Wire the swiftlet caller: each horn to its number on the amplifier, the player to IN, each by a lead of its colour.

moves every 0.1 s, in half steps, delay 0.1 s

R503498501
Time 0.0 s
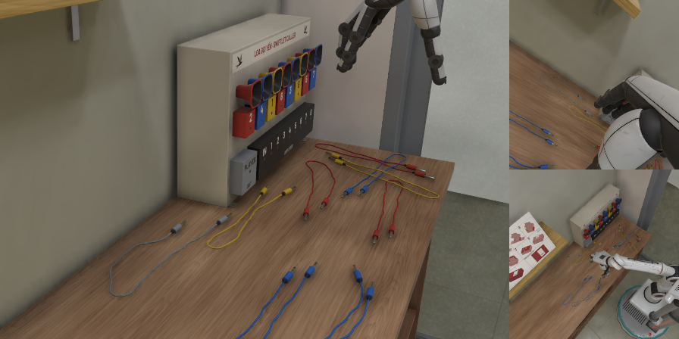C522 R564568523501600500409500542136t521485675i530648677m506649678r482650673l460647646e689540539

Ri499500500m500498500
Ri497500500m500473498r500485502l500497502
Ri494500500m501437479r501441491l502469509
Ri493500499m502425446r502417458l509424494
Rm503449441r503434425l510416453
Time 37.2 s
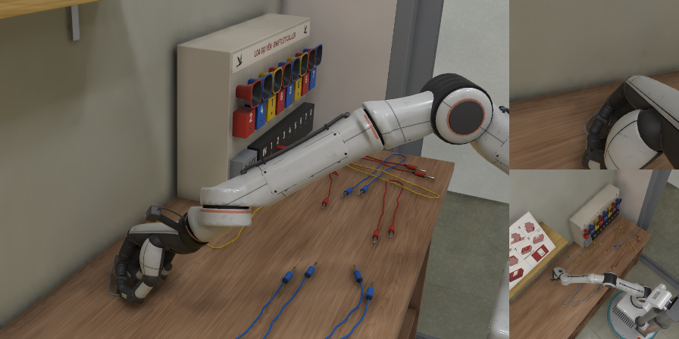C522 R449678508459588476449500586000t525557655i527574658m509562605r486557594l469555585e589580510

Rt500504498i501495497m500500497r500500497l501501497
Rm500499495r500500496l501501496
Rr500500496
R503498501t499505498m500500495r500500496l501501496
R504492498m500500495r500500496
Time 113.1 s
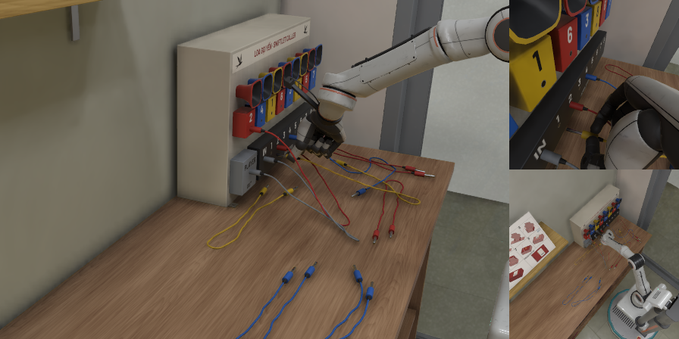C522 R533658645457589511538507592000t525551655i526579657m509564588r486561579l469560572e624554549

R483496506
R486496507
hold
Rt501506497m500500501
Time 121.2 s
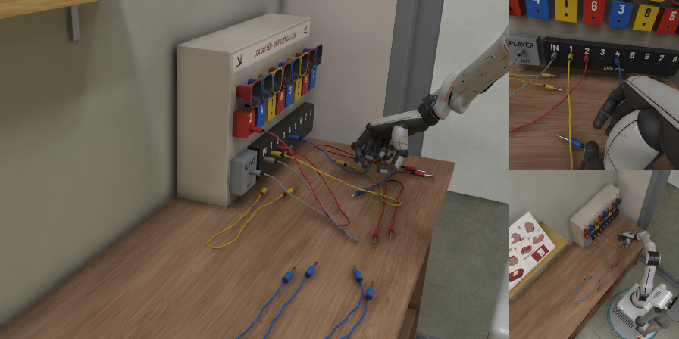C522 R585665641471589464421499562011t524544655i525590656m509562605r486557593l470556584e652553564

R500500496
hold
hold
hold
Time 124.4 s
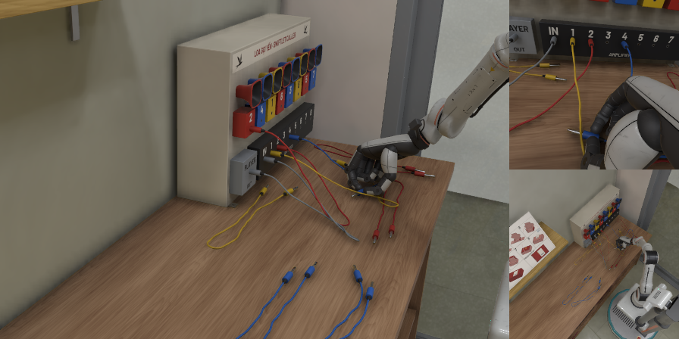C522 R579678636467588467429499570000t524551655i526579657m509562601r486557589l470556581e649554564

Rt501505498i501495498m500500496r500501496l500501497
R502500499t501506497i501494497m500500496r500501496l500501497
R514498511t501507497m500501497r500501497l500501498
R530492526500502500500i501493497
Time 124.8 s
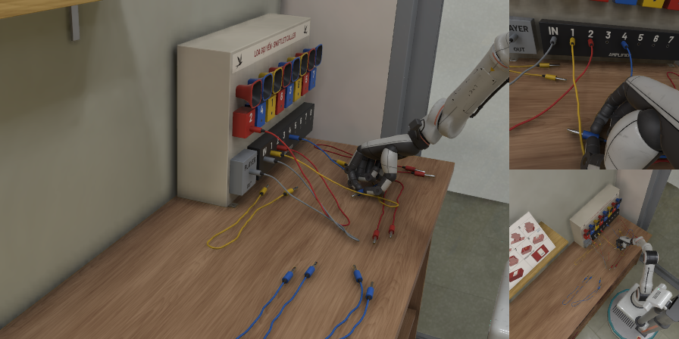C522 R580678637467588467429499570000t525551655i526578657m510562595r486558585l469557577e649554565

R536472534500508500500t501508497
R535448532499516498500i502492496m500500499l501500499
R516424524496522497500t501509496r499501499
R490408516496528497500t501510495i502491495m500500498r499501498
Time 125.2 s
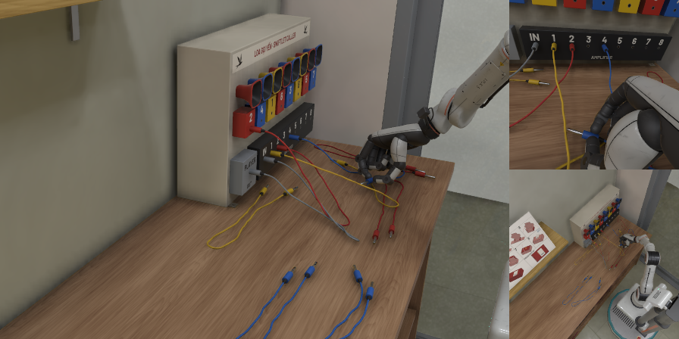C522 R586667644464588470437501578000t525551655i527578657m510563594r486559584l470558576e653551560

R468404511496532497500l500501499
R456406505496534497500t501511495i501490494m500500498r500501498l500501498
R451418499496532497500
R451426495496530497500t501512495i502489494m500501498r500501498
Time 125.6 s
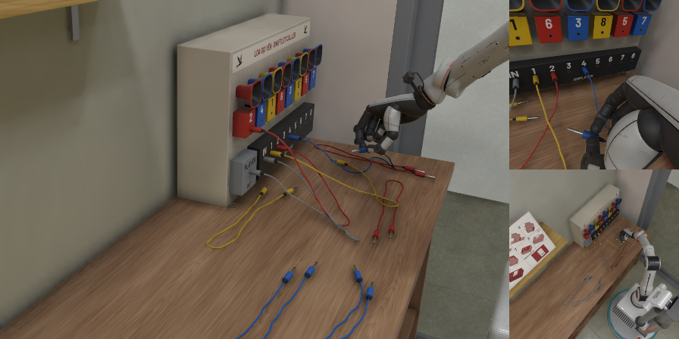C522 R577648647459588476459505591000t525551655i526578657m510563592r486560582l469559574e652545547

R451436490496528497500
R451446486497528499500t501513494i502488493m500501498r500501498l500501499
R449452482496526500500
R449458478496526500500
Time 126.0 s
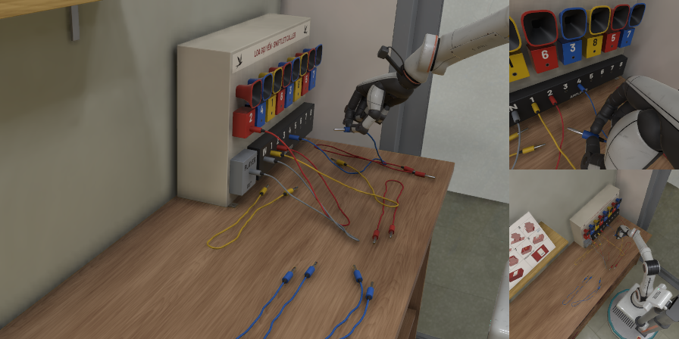C522 R566636645456588483479508597000t524552655i526578657m510564590r486561580l469560573e652543538

R450464475496526500500
R450470473496526500500
R447474468496526500500
R443476465496526500500
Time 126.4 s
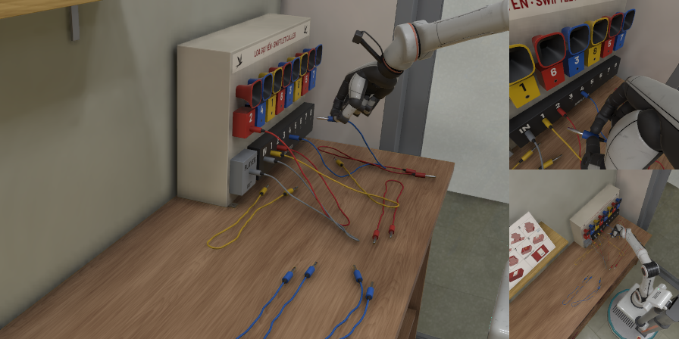C522 R554629639453588490499511599000t524552655i526578657m510564589r486561580l469560573e650542534

R438482459494528501500
R433490452494532501500
R427498449494532501500
R425506449494532501500
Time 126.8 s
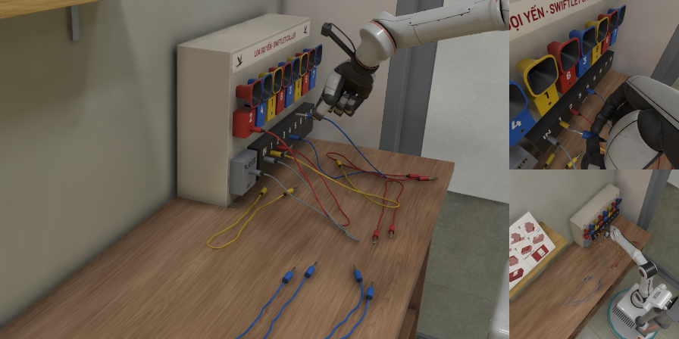C522 R539627630451587498522515596000t524552655i526578657m510564589r486561580l469560573e645543533

R434516463496528500500
R445518482496520502500
R466512494496510502500
R488504499
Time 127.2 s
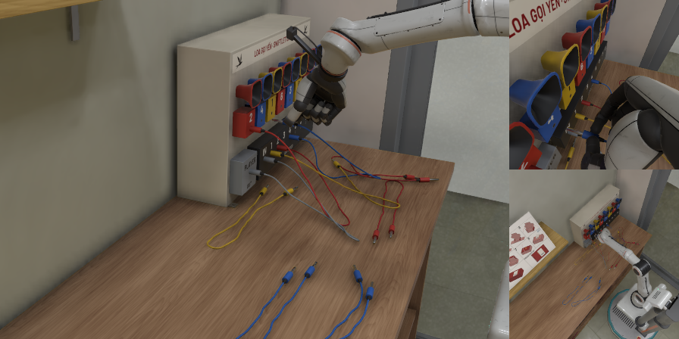C522 R527630625452587503537517591000t524552655i526578657m510564589r486561580l469560573e635546536

hold
Rt501509496i502491496m500500499l501500499
Rt501506497i501494497
hold
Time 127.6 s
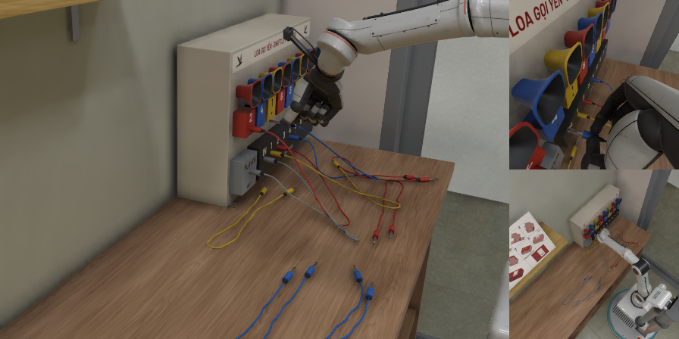C522 R527630625451587503537517591000t524551655i526578657m510564589r486561580l469560572e635546536

hold
R495498503498502496500
R486500509497504493500
R480500509497504493500
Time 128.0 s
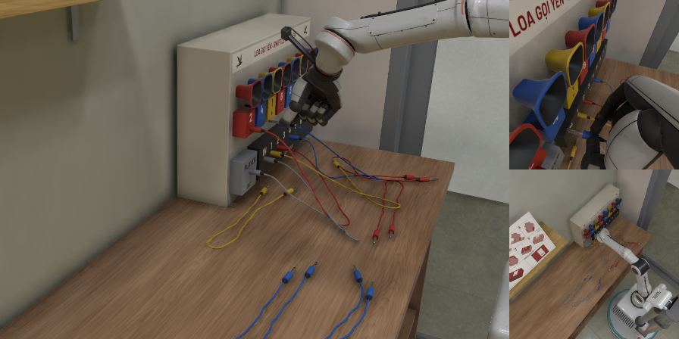C522 R526630626454589503539518591000t524551655i526578657m510564589r486561580l469560572e632548538

R481500507497502495500t501508496i501493496
R485498505t501506497
R487498506i501494497
R494496505
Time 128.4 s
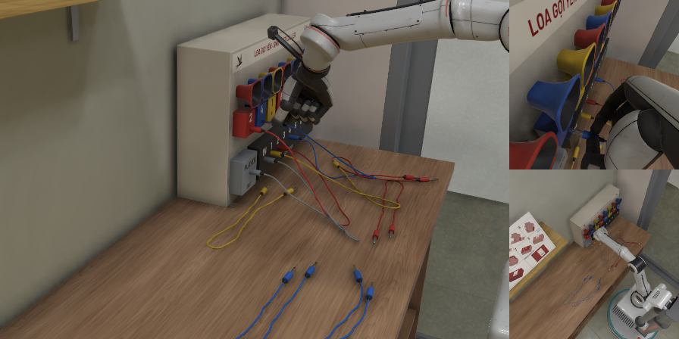C522 R522630627456590502540518590000t524551655i526578657m510564589r486561580l469560572e627550541

hold
hold
hold
hold
hold
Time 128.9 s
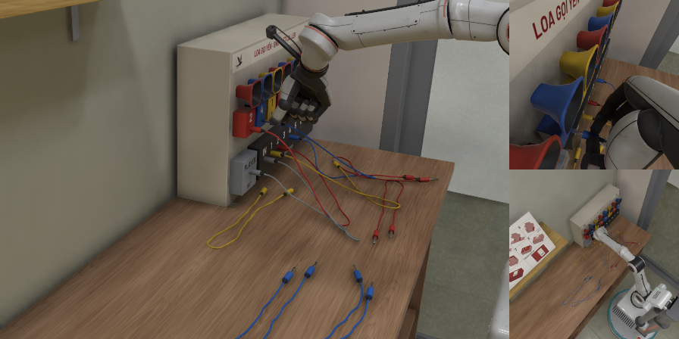C522 R521630628456590502540518590000t524551655i526578657m510564589r486561580l469560572e627550541

hold
R500498500501500502500t501509496i502492495m500500501l500499501
R496498502503496505500t501511495i502490494
R493498503503494507500i502489494
R495496503503494507500t501513494i502488493l501500500
R492496502503494507500t502512495i502489494
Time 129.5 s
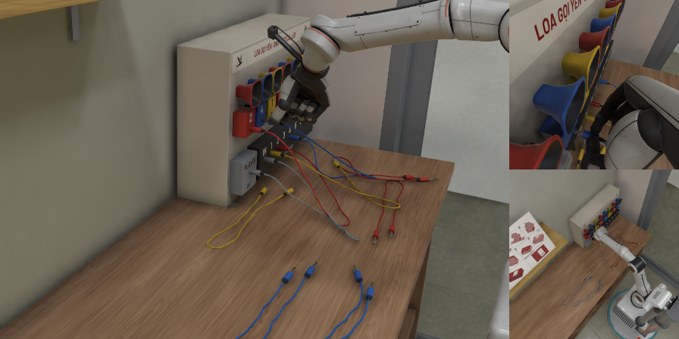C522 R520631628453588502537518591000t524551655i526578657m510564589r486561580l468559573e628550540

R490496503503496505500t502513494i502488493
R490498503502498504500t502515493i503485492
R492498502t503517491i504483490
R489496501t503520489i504481488
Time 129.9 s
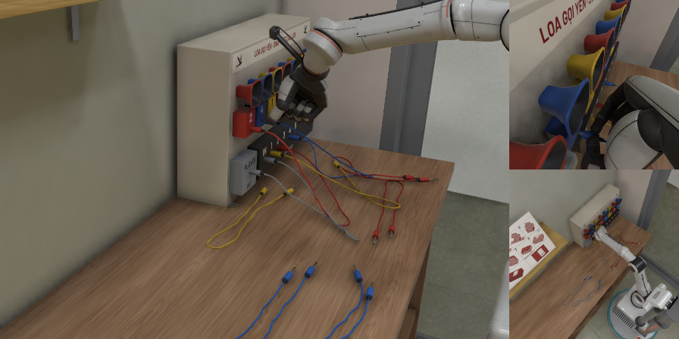C522 R518630629450586502534517593000t524552655i526578657m510564589r486561580l469559573e628550541

R487496502t504522488i505479487
R486498502t504524487i505477485
R487498502
R486496502
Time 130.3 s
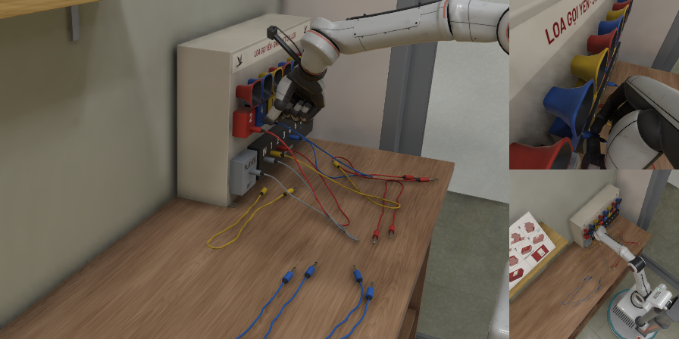C522 R516630630450586502534517592000t524552655i526579657m510564589r486561580l469559573e627551542

R486496502
R487498504
R485498505
R485498505
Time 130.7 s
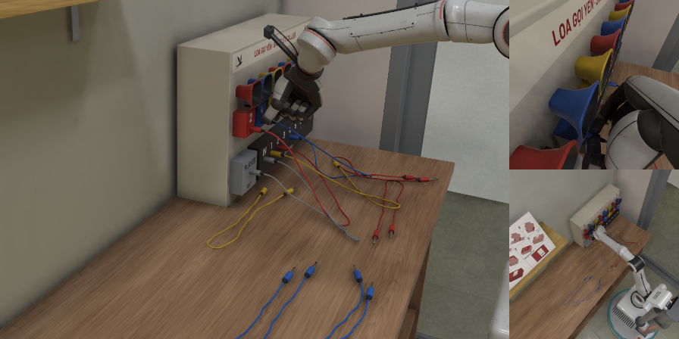C522 R515630630450586502534518592000t522552655i526579657m510564589r486561580l469559573e625552542

hold
R487498504
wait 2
R496498500t504512494i503487493
R504498498500500500500t501500500i500499500
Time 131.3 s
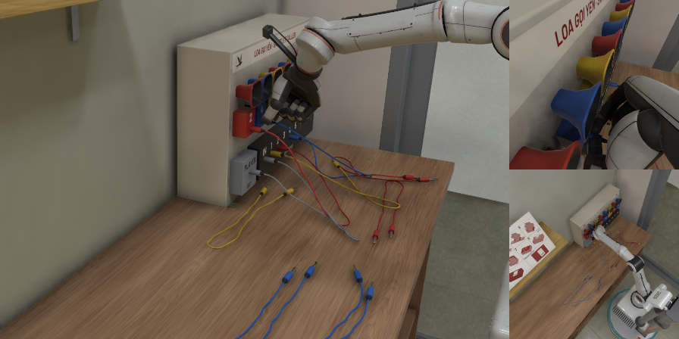C522 R514630630450586502534517592000t521552654i526579658m510564589r486561580l469559573e625552542

R505494497t500499500i500501500
R508488498502502499500t499498500i499502500
R523484507502506499500t499498500i499502500
R539482517502510499500t500497500i500503500
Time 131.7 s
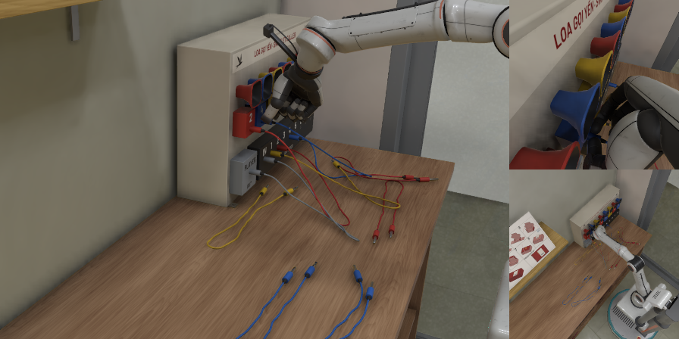C522 R515629630450586504536517592001t521550655i526580658m510564589r486561580l469559573e627551541

R558492534504518498500t502493499i499509499m500498506r500499502l500499502
R570504549504524498500m499499508r500497509l501497508
R571520557503528496500t502497500m499500508r500499507l500499506
R570528559505528496500t502500500m500500508r500499503l501499503
